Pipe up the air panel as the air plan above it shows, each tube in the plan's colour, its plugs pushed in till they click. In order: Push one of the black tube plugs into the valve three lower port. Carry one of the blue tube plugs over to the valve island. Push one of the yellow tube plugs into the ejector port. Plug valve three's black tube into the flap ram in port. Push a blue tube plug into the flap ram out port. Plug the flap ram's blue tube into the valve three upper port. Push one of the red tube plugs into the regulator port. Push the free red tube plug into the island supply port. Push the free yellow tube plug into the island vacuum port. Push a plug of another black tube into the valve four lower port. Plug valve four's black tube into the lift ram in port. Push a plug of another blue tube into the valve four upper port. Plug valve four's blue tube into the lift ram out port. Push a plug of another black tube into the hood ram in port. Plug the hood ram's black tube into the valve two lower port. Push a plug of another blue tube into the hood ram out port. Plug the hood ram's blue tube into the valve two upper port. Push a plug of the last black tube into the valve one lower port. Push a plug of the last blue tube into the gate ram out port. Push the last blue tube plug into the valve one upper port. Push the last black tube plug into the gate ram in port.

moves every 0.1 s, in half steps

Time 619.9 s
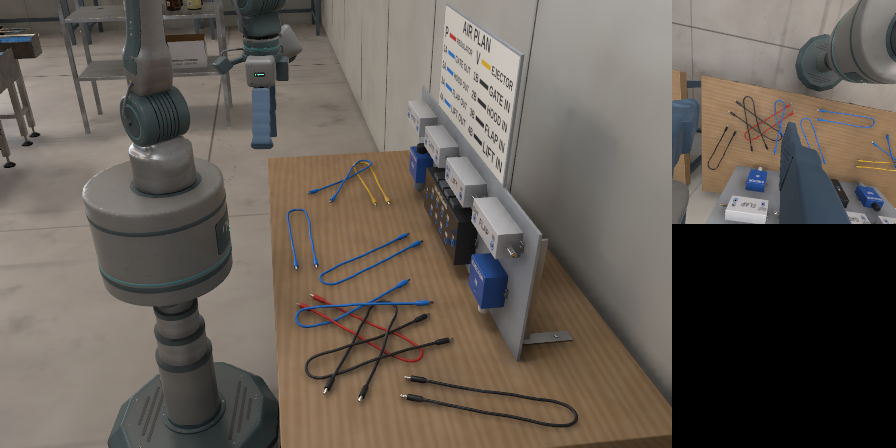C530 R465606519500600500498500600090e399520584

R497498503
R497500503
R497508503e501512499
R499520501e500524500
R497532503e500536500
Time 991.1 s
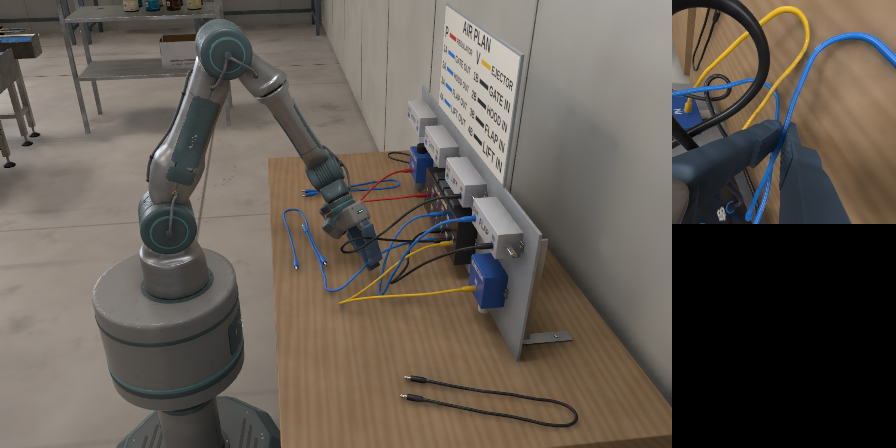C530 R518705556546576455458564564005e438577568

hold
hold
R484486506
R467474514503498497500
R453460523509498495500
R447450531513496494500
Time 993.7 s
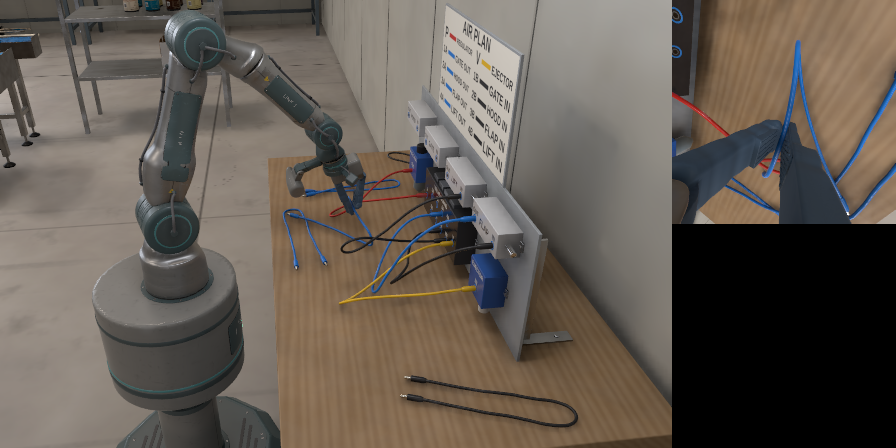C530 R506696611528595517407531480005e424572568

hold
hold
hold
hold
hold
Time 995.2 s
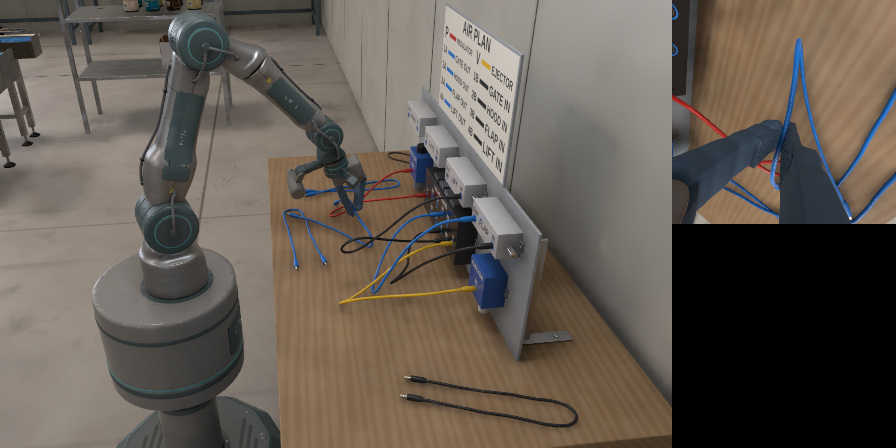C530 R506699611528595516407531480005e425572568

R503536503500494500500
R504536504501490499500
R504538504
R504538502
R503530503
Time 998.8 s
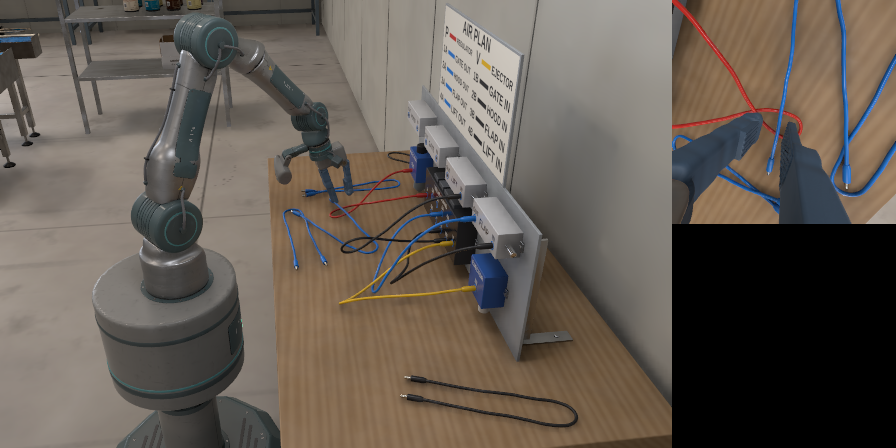C530 R494700636526596501408525469028e426576583

R471508561
R476514551
R486520529
R494520511
R497510503
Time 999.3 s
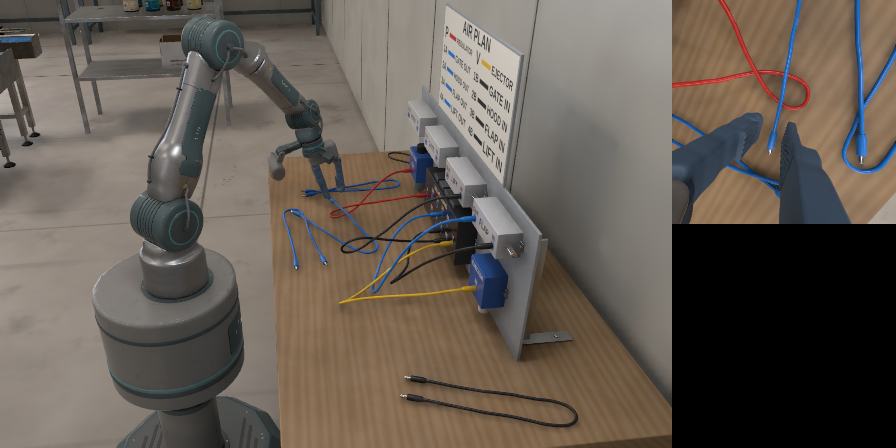C530 R489705647527596498408525468028e428580592

R497502500500498500500
hold
hold
hold
R500500500498502513492
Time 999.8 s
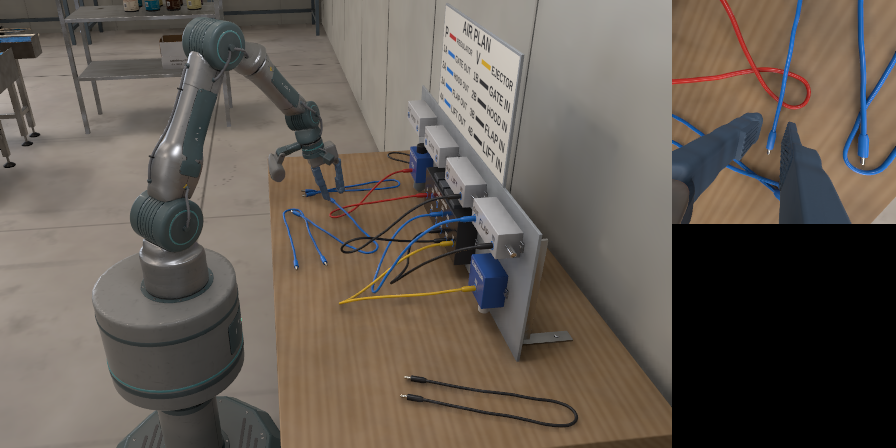C530 R489705648526597498408523467028e428580593

R501504504497504527500
R502508509498504534500
R501508507498504537500
R497506506498506540500
R497508506498506540500
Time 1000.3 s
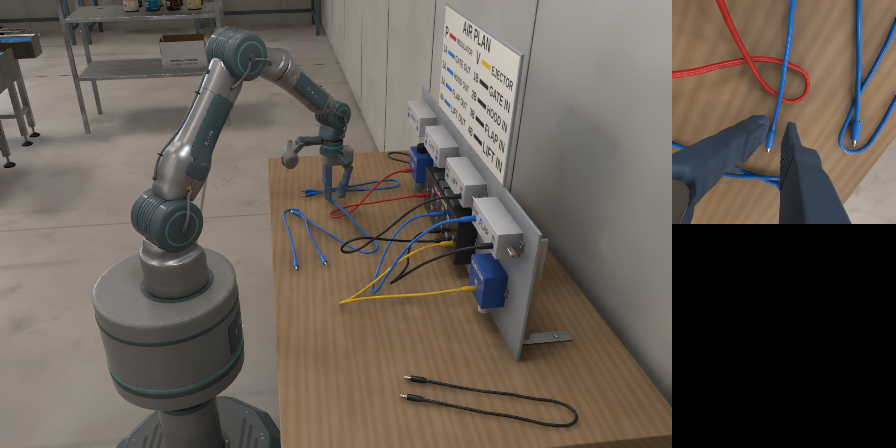C530 R490708650492600495405491472020e439587597

R498516504500504530500
R501524504500504518500
R499524501
R497520500500500503491
R499508499497500508500
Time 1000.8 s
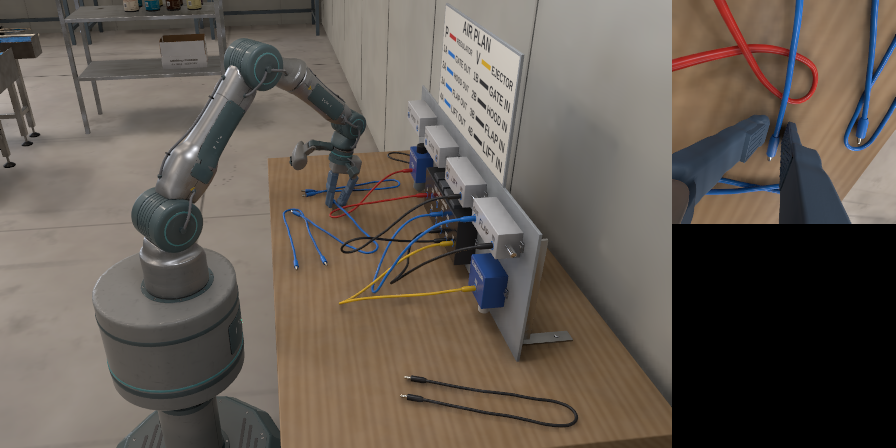C530 R489714651478597494406477474018e448594601

R500500497496500517500
R501498499496500520500
R499498499496500517500
R497498500497500511500
R499498499497500506500
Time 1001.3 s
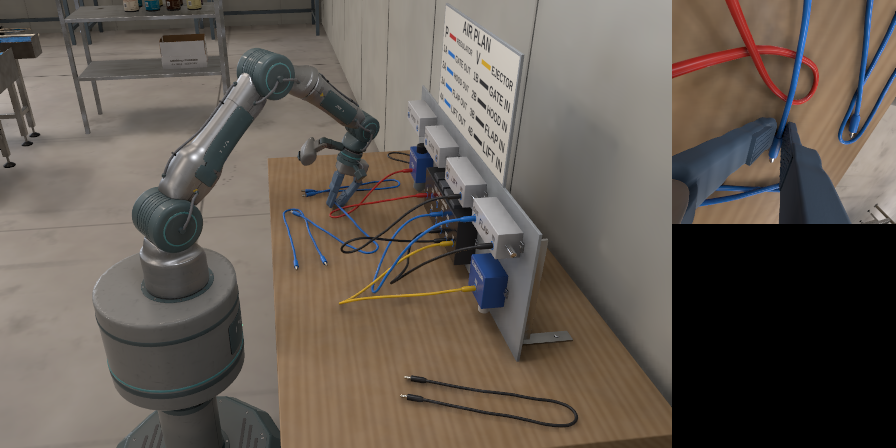C530 R490714651464593490411463475012e454600604

hold
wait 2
R499500499
R499504499
R499508499501500501500
hold
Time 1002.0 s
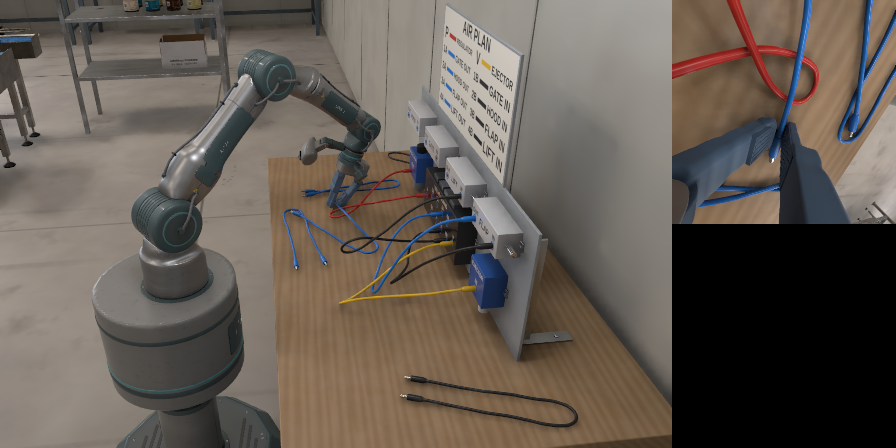C530 R490714651463593490411462475012e455601604

hold
hold
R497508500500500500494
hold
hold
hold
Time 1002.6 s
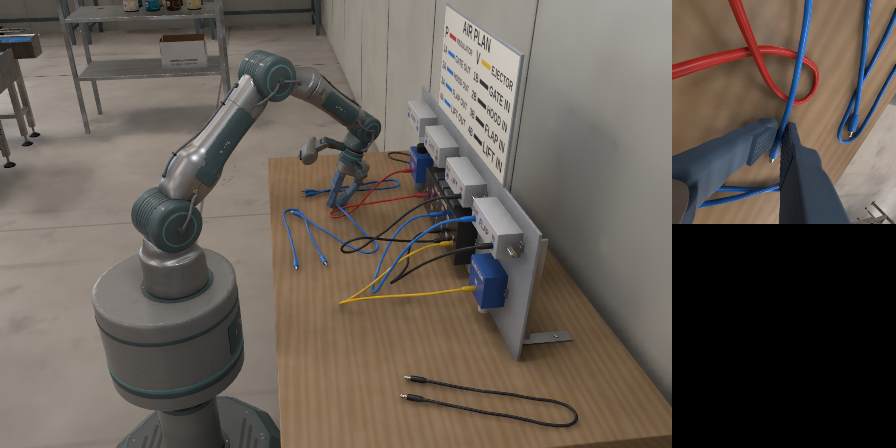C530 R490714651463592490411462475010e455602605

hold
hold
R499500499
R497490497
R497476497
R496464498
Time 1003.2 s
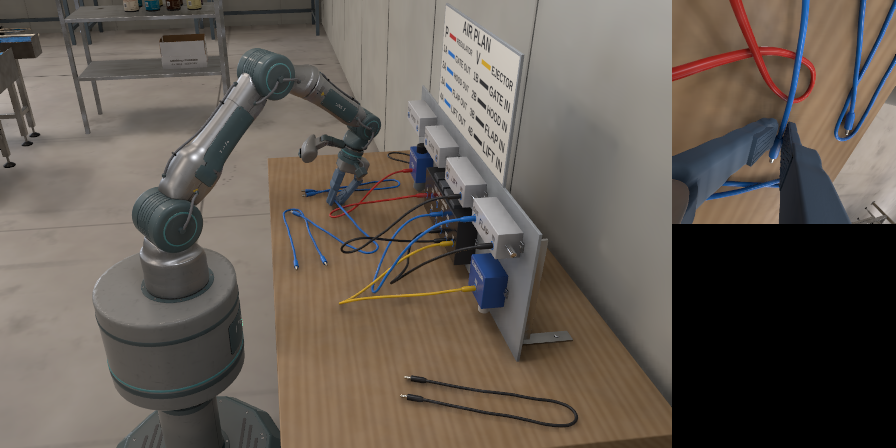C530 R490711651463593490411462475010e454600604

R499464499
R499474499
R499484499
hold
hold
